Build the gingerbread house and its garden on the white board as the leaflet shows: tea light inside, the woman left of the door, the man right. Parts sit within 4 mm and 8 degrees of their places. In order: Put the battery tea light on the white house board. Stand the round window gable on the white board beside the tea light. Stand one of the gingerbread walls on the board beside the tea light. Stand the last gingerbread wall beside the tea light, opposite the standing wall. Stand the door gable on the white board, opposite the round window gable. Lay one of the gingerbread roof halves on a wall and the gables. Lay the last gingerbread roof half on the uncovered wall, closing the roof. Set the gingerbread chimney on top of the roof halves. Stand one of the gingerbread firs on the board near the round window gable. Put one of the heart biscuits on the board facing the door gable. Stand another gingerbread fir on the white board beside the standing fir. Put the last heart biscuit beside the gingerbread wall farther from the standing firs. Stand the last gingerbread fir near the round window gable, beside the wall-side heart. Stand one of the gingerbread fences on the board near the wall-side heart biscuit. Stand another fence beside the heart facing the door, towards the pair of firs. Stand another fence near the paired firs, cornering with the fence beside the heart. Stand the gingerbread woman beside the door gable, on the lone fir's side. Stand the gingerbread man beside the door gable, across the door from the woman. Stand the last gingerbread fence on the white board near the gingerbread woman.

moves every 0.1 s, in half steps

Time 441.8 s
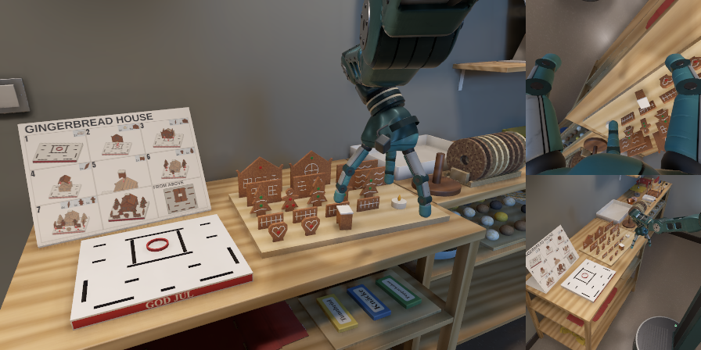C520 R555567403500600500443500582148t500416653i573542653m427542653e538495353

hold
B500500498
B500500491
B500500482
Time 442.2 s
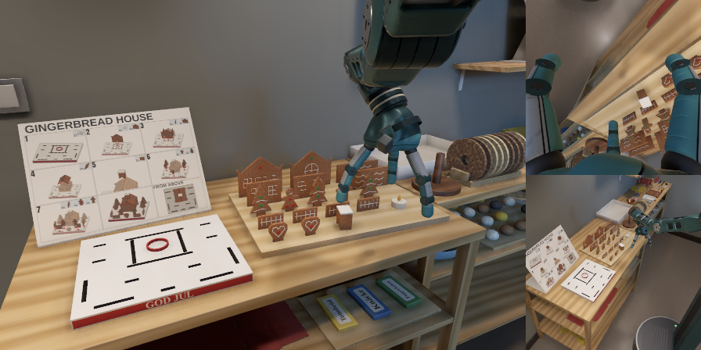C520 R557567403500600500445500583148t500416653i573542653m427542653e539495353

B500500472
B500500464
R504500500 B500500456
B500500449
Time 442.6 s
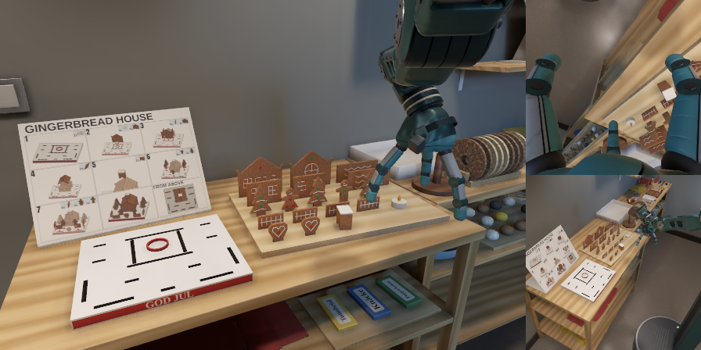C520 R573567400500600500455500589148t500416653i573542653m427542653e548495353

B500500442
B500500436
B500500431
B500500426
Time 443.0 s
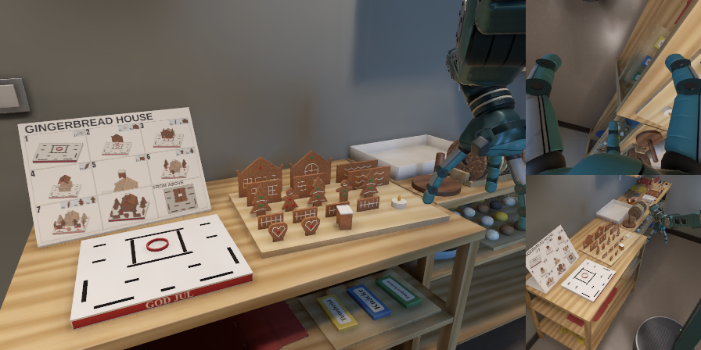C520 R598567392500600500473500596148t500416653i573542653m427542653e564495351

B500500422
R502500499 B500500419
B500500418
B500500417
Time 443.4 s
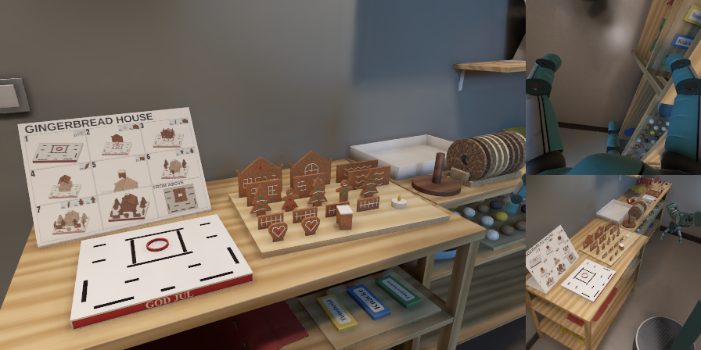C520 R626567375500600500497500600148t500416653i573542653m427542653e583495343

B500500417
B500500418
B500500420
B500500423
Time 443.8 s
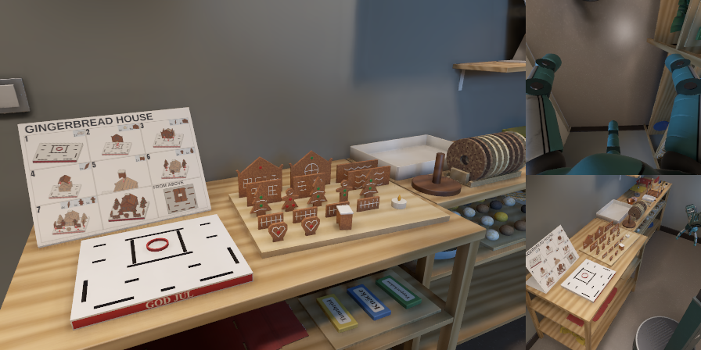C520 R650567351500600500521500598148t500416653i573542653m427542653e600495331

B500500428
B500500433
B500500438
R498500501 B500500445
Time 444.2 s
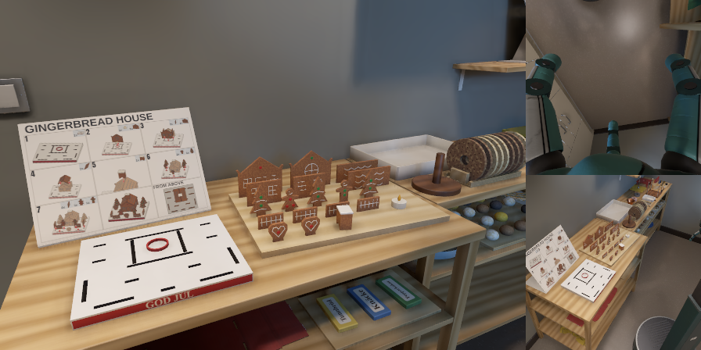C520 R664567329500600500540500592148t500416653i573542653m427542653e612495318

B500500452
B500500459
B500500468
R499500503 B500500477
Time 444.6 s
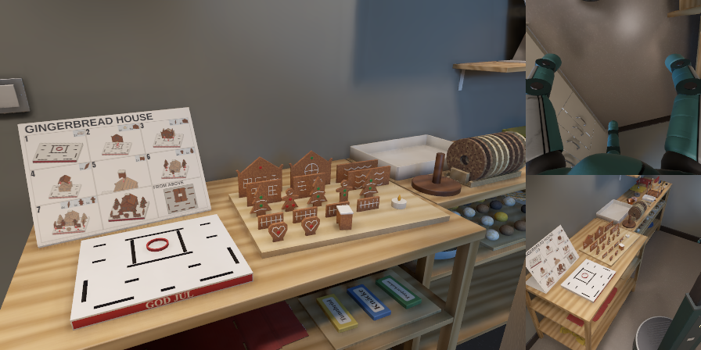C520 R670567314500600500550500587148t500416653i573542653m427542653e618495309

B500500486
R498498504
B506500506
B518500521
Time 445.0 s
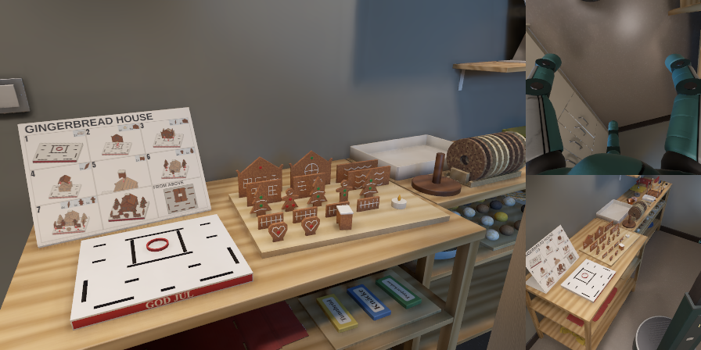C520 R670567315500600500550500586148t500416653i573542653m427542653e619495308

B531501536
R505504511 B541502549
R504506514 B550503559
B558503566
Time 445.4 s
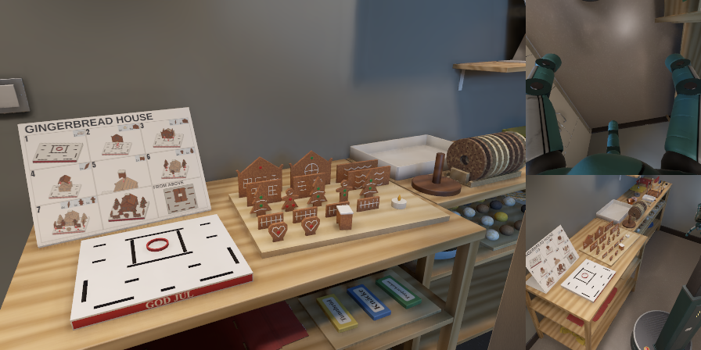C520 R671567352500600500536500593148t500416653i573542653m427542653e620495333

R498500504 B563504571
R497498502 B564504575
B563504573
B559504568
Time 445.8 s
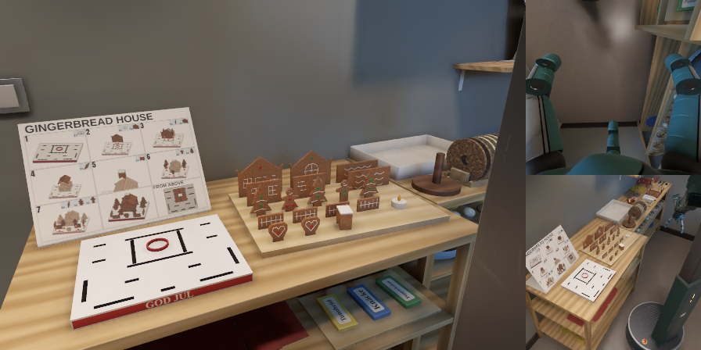C520 R661567403500600500515500599148t500416653i573542653m427542653e616495373

B553503562
B544503551
B534502539
R499496491 B522501524
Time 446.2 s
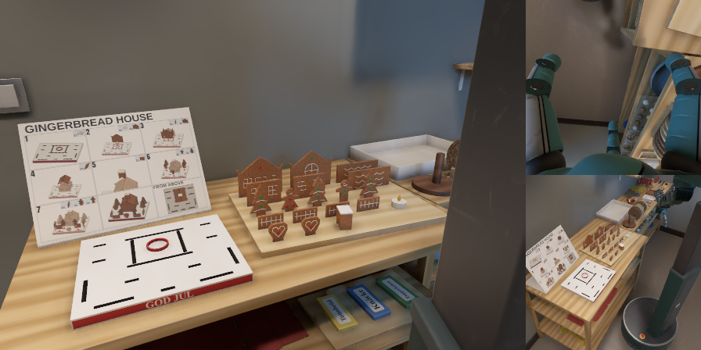C520 R647567435500600499501501600148t500416653i573542653m427542653e606495401

R502496489 B510501509
hold
hold
hold
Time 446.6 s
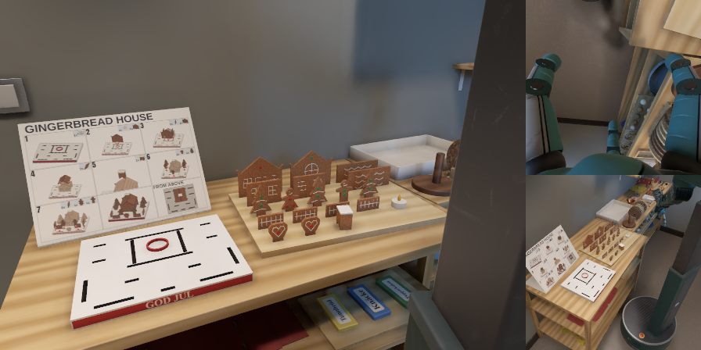C520 R648567435500600500500500600148t500416653i573542653m427542653e606495404

hold
hold
hold
hold
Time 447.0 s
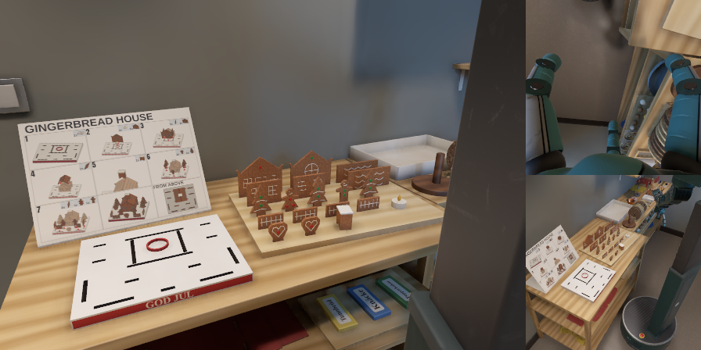C520 R647567436500600500500500600148t500416653i573542653m427542653e605495404

hold
R504502507511490491500t500502500i498499500m502499500 B500500500
R503502519523478483500t500508500i493496500m507496500
R486490526526464481500t500512500i490494500m510494500
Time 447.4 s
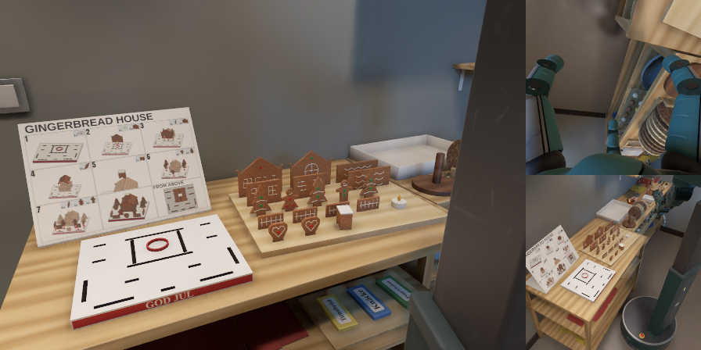C520 R648567438507599511489490599140t500421653i568539653m432539653e601502400

R469476529526456481500t500511500i490495500m509495500
R452468533524446485500t500508500i491495500m509495500
R431464548516430495500t500505500i491495500m509495500
R415464561507420500500t500505500i491495500m509495500
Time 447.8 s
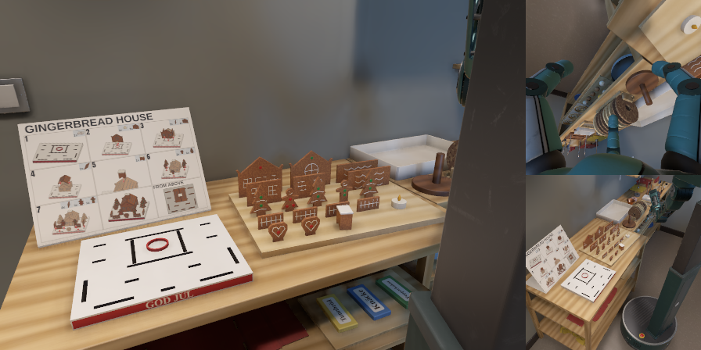C520 R635560448504596528446479581115t500432653i556532653m444532653e589515392

R410466564499416503500t500506500i491495500m509495500
R409466558496416500500t500507500i490495500m509495500
R411466550493416497500t500508500i490494500m510494500
R411468540492418495500t500508500i490494500m510494500
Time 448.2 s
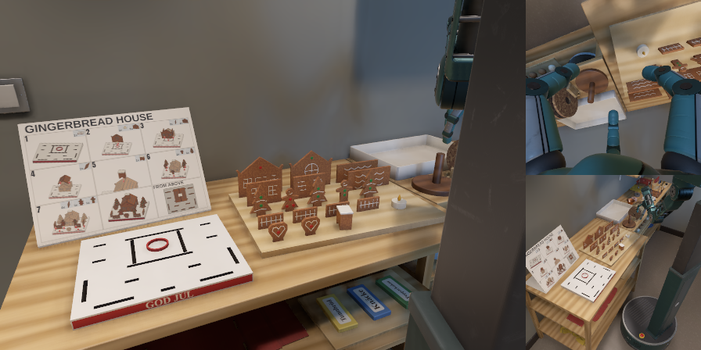C520 R615553459489597522408482535092t500441653i545526653m455526653e581516395

R416466532491418494500t500508500i490494500m510494500
R420464527491418489500t500508500i490494500m510494500
R425464524490418485500t500508500i495497500m509495500
R430466521489420483500t500510500i495497500m505497500
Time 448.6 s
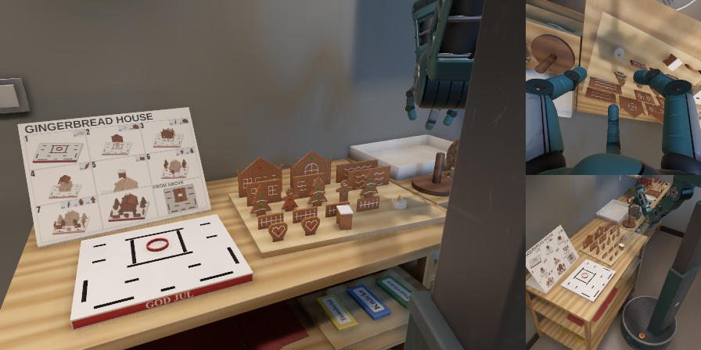C520 R598545464490599507403492476069t500451653i535520653m466520653e573516398

R437470516491424482500t500512500i496498500m504498500
R449478513494436483500t500502499i497498499m503498499
R469494508495460489500t500510497i484491495m515491495
R486504504498480494500t500504500i499500500m501500500
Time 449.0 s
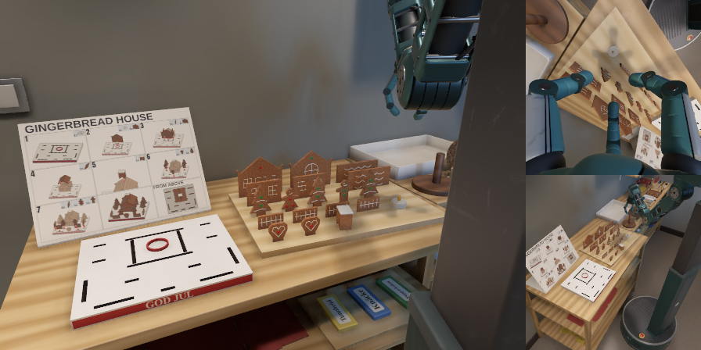C520 R589542466499600500419499441048t500462651i525515651m475514651e567516399

Rt500509499i492495498m508496498
R500502500500498500500t500500501i507504502m493504502
hold
Rt500498501
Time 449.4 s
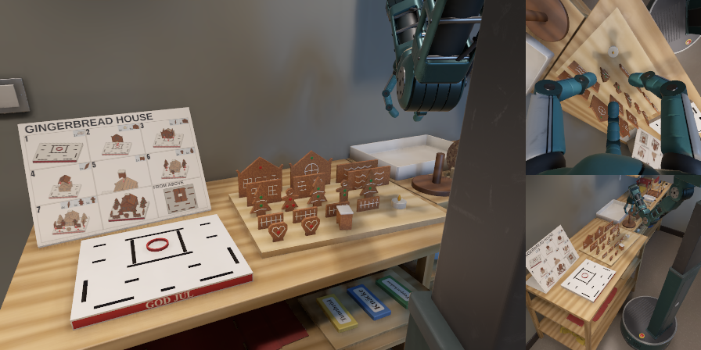C520 R589542466500600500421500439053t500464652i530517652m470517652e567516398

hold
R500508500e500508500
R500518500e500520500
R500530500e500530500
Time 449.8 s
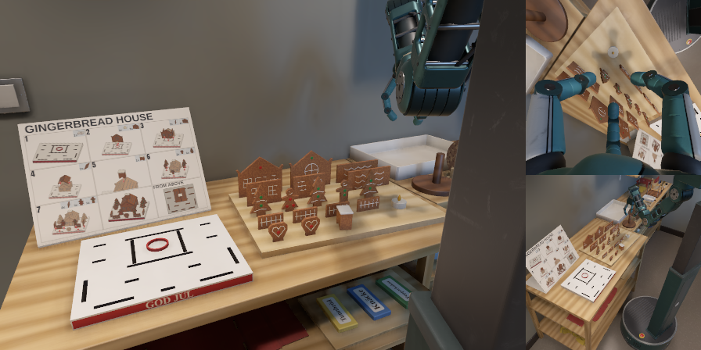C520 R589545466500600500421500439055t500464652i531518652m469518652e567518398

R500538500e500538500
R500548500e499544498
R500554500e500546496
R500550500e500544496
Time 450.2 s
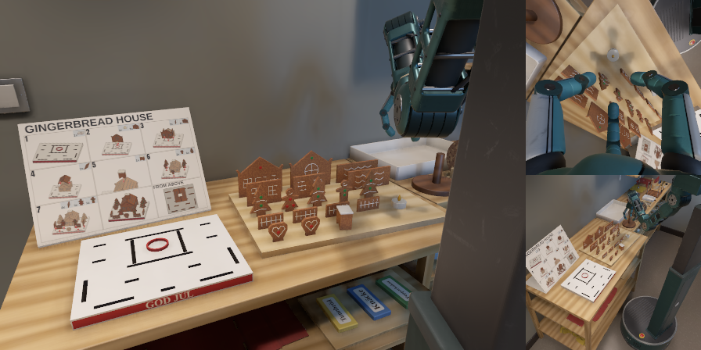C520 R589556466500600500421500439055t500464652i531518652m469518652e567527398

R500542500e499542498
R500540500e500542500
R500542500e500542500
R500540500e500542500
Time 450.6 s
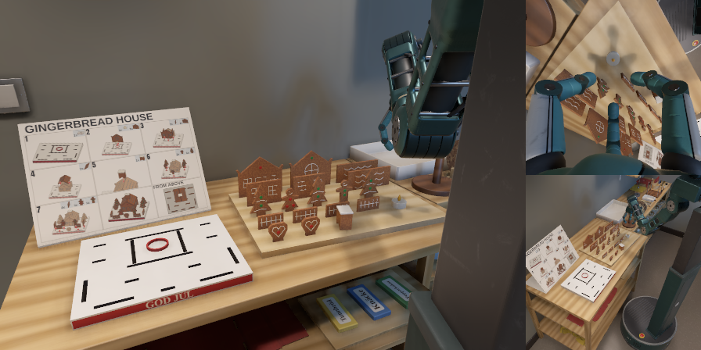C520 R589565466500600500421500439055t500464652i531518652m469518652e567536397

R500540500e500542500
R500542500e500542500
R500540500e500542500
R500542500e500542500
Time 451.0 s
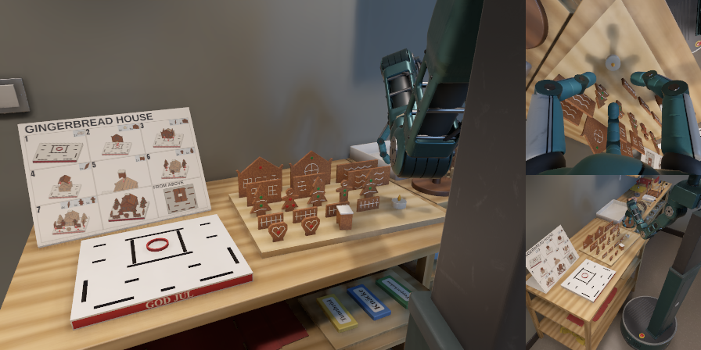C520 R589574466500600500421500439055t500464652i531518652m469518652e567545397

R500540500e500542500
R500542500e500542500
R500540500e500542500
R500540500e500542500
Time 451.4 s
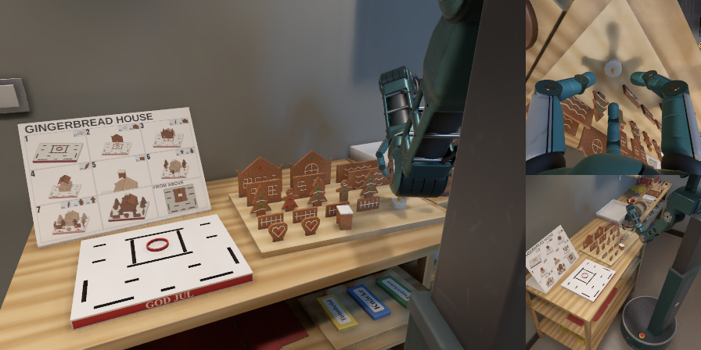C520 R589583466500600500421500439055t500464652i531518652m469518652e567554397

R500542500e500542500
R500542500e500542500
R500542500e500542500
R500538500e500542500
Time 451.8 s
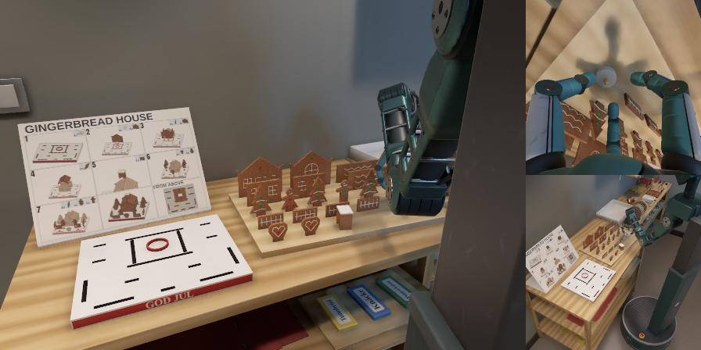C520 R589592466500600500421500439055t500464652i531518652m469518652e567563397

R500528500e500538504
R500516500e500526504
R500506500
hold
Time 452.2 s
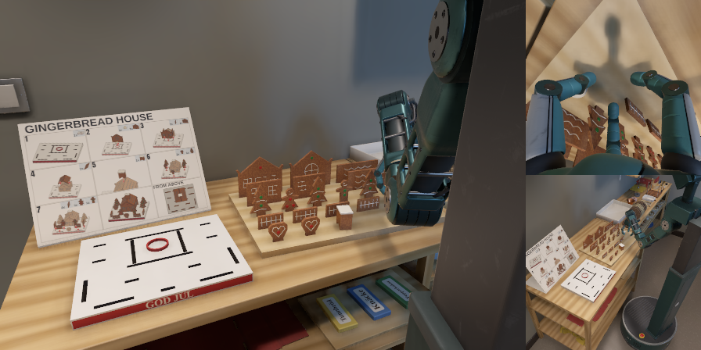C520 R589595466500600500421500439055t500464652i531518652m469518652e567569398

hold
hold
R500498500
R501480502
R502462506500502500500
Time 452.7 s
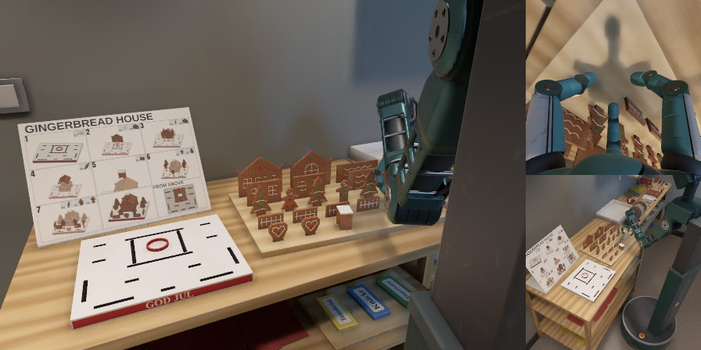C520 R589593466500600500421500439055t500464652i531518652m469518652e567568399

R504460521500506500500
R507468533500508500500
R510482541500510500500
R509496544500512500500
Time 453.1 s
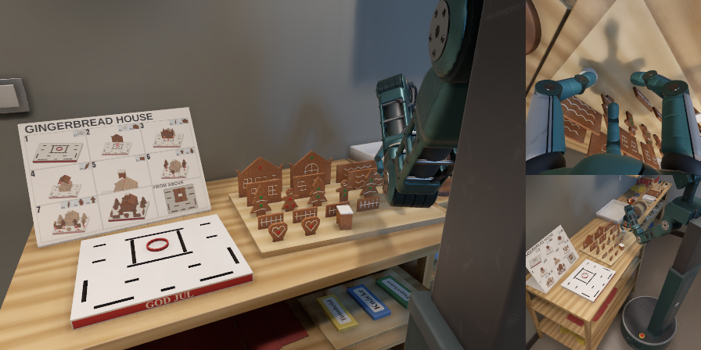C520 R590586472500600500417500444056t500464652i531518652m469518652e568562407

R509502544500514500500
R509502544500512500500
R509512540502510499500
R507524533502510499500
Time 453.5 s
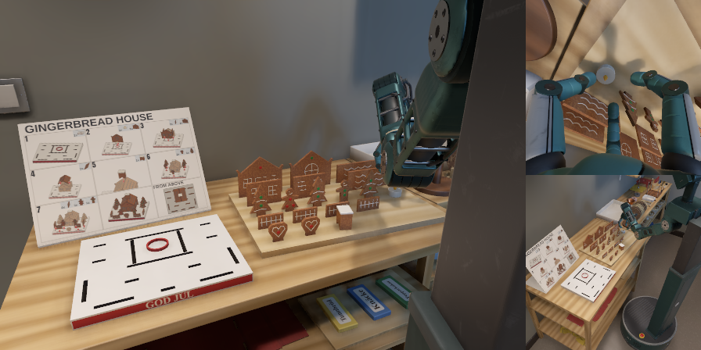C520 R592587482500600500413500451056t500464652i531518652m469518652e569556413

R504538521
R501542509
R501530502
hold
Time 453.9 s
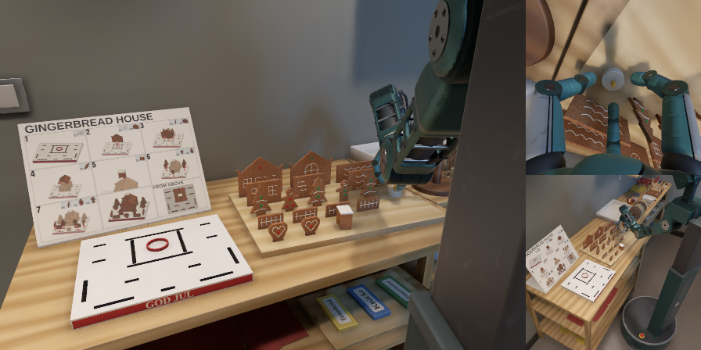C520 R593595485500600500411500454056t500464652i531518652m469518652e569555414

hold
hold
R499512498500502500500t500505500i496497500m504498500
R499522498
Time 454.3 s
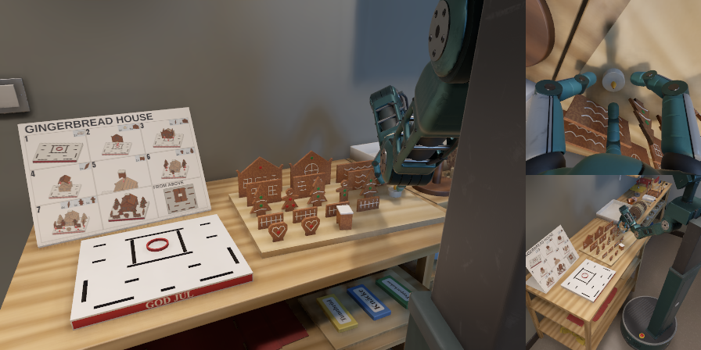C520 R593596485500600500411500454054t500465653i531518653m470518652e569556414

R500526500t500505500i496497500m504498500
R500524500t500505500i496497500m504498500
R500516500t500505500i496498500m504498500
Rt500505500i496497500m504498500
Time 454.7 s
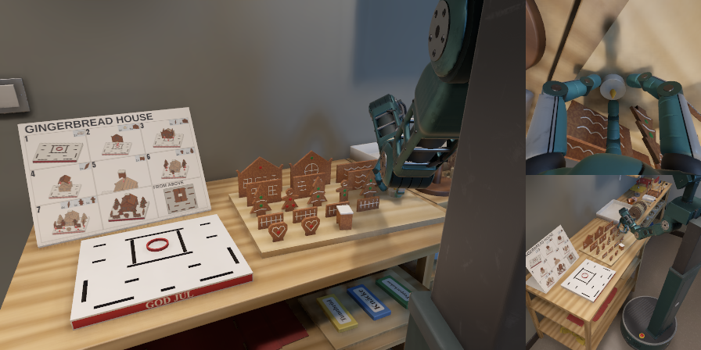C520 R593601484500600500411500455041t500472652i525515652m475515652e569557413

Rt500505500i496497500m504498500
Rt500505500i496497500m504498500
Rt500505500i495497500m504497500
Rt500502499i496498499m504498499
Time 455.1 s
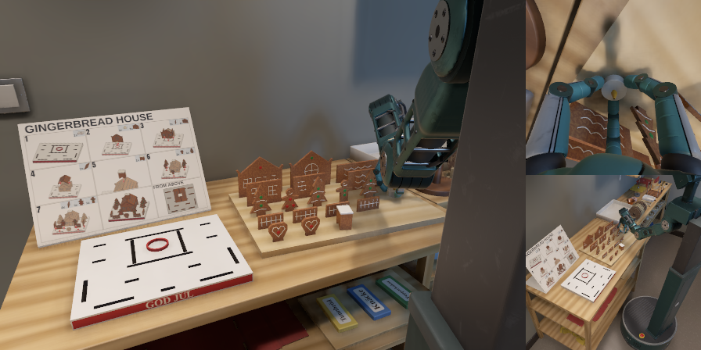C520 R593600485500600500411500455034t500476653i522513653m477513653e569557413

Rt500505497i492496496m508496496
Rt500509496i488493494m512493494
hold
Ri489494495m510494496
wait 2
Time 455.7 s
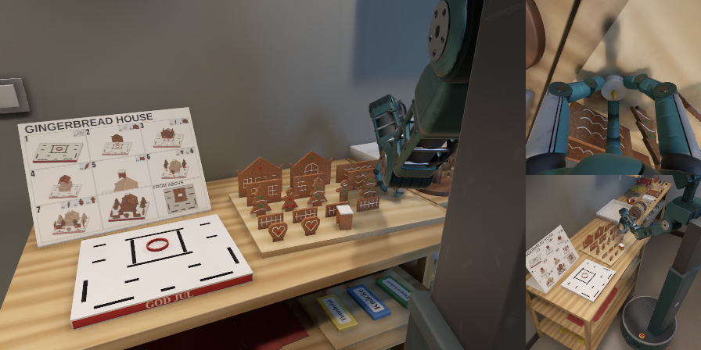C520 R593601484500600500411500455032t500477652i521512652m478513652e569557413

R500476500
R498448501
R492422503
R479410501501498497500
